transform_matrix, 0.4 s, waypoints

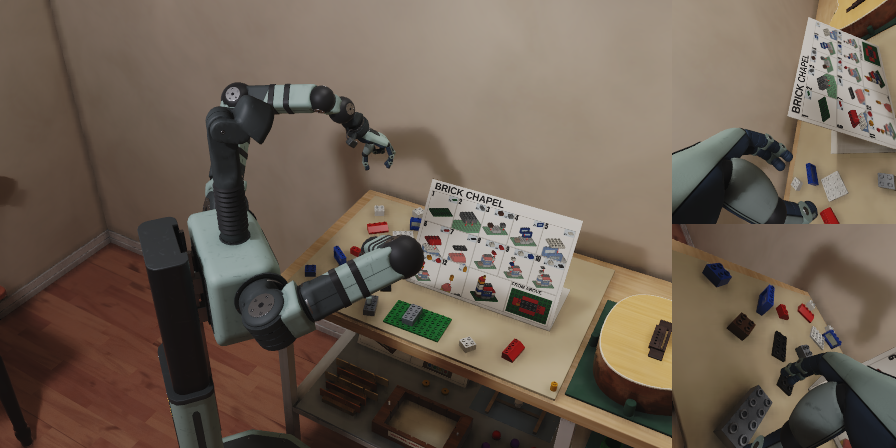R 415 76 69, 0 0 -100, 50 87 0, 78, tips 12 -6 104, 20 85 106, 5 84 105, -8 34 55. L 514 276 331, 0 0 -100, -100 8 0, 45, tips 12 -10 104, 20 -68 105, 5 -68 105, -9 -34 55. Base. Camera -155 -1275 1335, 27 77 -58, 94 -34 -2
right matrix: -0.867 0.498 0.005 0.415 0.498 0.867 -0.003 0.076 -0.005 0.000 -1.000 0.069; gripper: 0.078; thumb: 0.012 -0.006 0.104; index: 0.020 0.085 0.106; middle: 0.005 0.084 0.105; ring: -0.008 0.034 0.055
left matrix: -0.079 -0.997 -0.001 0.514 -0.997 0.079 0.002 0.276 -0.002 0.001 -1.000 0.331; gripper: 0.045; thumb: 0.012 -0.010 0.104; index: 0.020 -0.068 0.105; middle: 0.005 -0.068 0.105; ring: -0.009 -0.034 0.055
base: 0.000 0.000 0.000

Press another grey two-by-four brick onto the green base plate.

right matrix: -0.842 0.540 0.011 0.413 0.540 0.842 -0.007 0.075 -0.013 0.000 -1.000 0.031; thumb: 0.013 -0.006 0.104; index: 0.020 0.085 0.105
